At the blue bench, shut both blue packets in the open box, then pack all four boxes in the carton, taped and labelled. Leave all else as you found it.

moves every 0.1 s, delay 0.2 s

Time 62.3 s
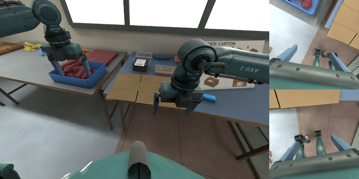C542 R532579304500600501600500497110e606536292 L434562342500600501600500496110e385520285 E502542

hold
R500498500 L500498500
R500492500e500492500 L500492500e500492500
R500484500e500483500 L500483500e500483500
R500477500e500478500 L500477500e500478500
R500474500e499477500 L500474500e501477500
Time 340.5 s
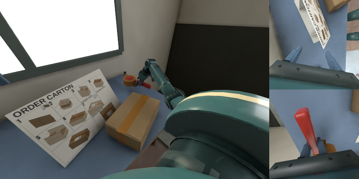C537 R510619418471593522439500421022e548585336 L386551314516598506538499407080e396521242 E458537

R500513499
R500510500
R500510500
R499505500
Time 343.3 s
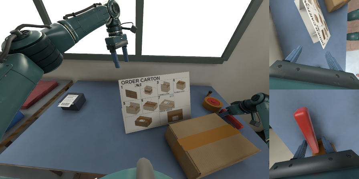C537 R654631338500593536400500499050e611588256 L496551370515598491451500413080e445521318 E510537

E577500
E544500
hold
hold
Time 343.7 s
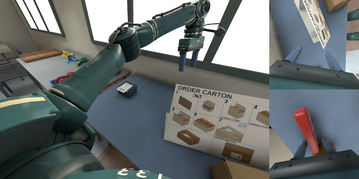C537 R687631248518593532412500548050e610588198 L566551353509598485414500448080e496521333 E539537

hold
hold
hold
hold
R499495498501500500505 L490505503490497495460
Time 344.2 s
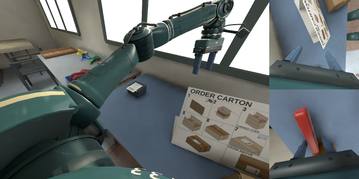C537 R688631234520593530416500554050e608588190 L574551348508598484411500454080e503521333 E543537

R497489497 L478510506479494490460
R496486497 L466515511469489488460
R497487497 L462516512463485487460
R498488495 L461516514461481489500e442544522
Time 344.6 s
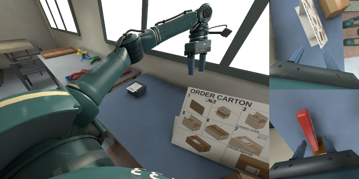C537 R687628234520593531416500554055e608588189 L568553350518592465414498449061e495525339 E543537

R498488495 L460515516461478491500e441542514
R497488496 L460516518461476494500e440543505
R497487497 L460516521462475496500e443539499
R497487496 L460517524463473498500e443539492
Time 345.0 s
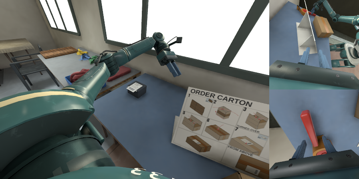C537 R686622231520593531416500554055e608588186 L551560357547555431431475433026e470544349 E543537

R497488496 L460517525465473499500e446540485
R498488495 L463516524469475500500e452535481
R498488496 L468515522474478500500e460526481
R498489498 L472514519478481501500e466518482
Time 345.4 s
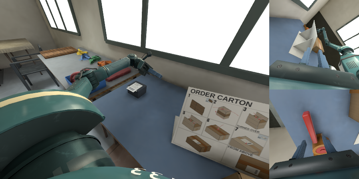C537 R685617230520593531416500554055e608587184 L533568367576515437458438434025e445562346 E543537

R499490500 L474514518481483501500e469512482
R500490500 L474514518483483501500e471510482
R500490500 L473514518483483501500e472508481
R500490500 L471515519482482501500e473508479
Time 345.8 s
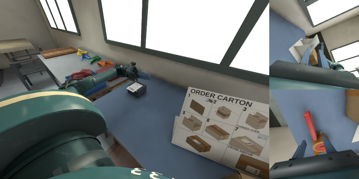C537 R684612229520593531416500554055e608586183 L521574376591499460476418448025e429570338 E543537

R500490500 L470517520482481501500e474510476
R501492500 L466519522482479502500e475513473
R500494500 L461522524481477502500e476516469
R500495500 L454526527481474501500e479521464
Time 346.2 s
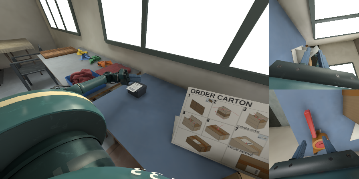C537 R685608229520593531416500554055e609584184 L508580385599494488490406467025e416574328 E543537

R500495500 L451529529481473501500e485525463
R500495500 L457525524485477500500e493524469
R500495500 L469519517491483500500e499519478
L484511509495491500500e501510489
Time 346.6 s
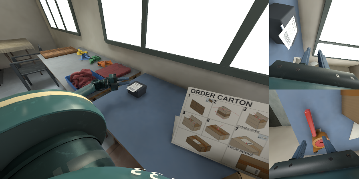C537 R685605229520593531416500554055e610583184 L487592397596498528500400494025e408582314 E543537

Le501504497
hold
hold
hold
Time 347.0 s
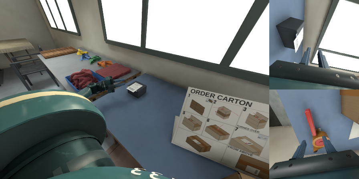C537 R685604229520593531416500554055e610583184 L481596400592500539500400501025e407588308 E543537

hold
L501511500e507509498
L501523500e514518496
L500528499e517521495
L501527499e517519496
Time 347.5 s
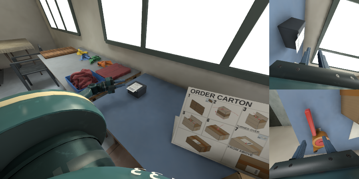C537 R685604229520593531416500554055e610583184 L482599400592500539500400500025e408589308 E543537

L503525500e515515499
L505522501
L508514503
L510507504
